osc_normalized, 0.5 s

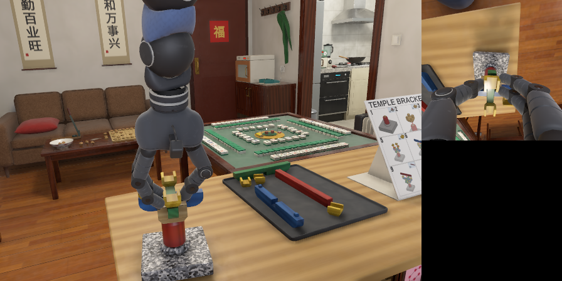R 599 330 180, 27 0 -96, 12 99 4, 27, tips 0 -25 176, 15 24 178, -15 24 178. Base. Camera 61 411 430, 92 -28 -27, -30 -95 -4

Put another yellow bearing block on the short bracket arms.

[-0.001, 0.000, 0.015, 0.000, 0.001, 0.007, 0.56, 0.000, -0.082, 0.020, 0.000, 0.071, 0.015, 0.000, 0.071, 0.014, 0.000, 0.000, 0.000]
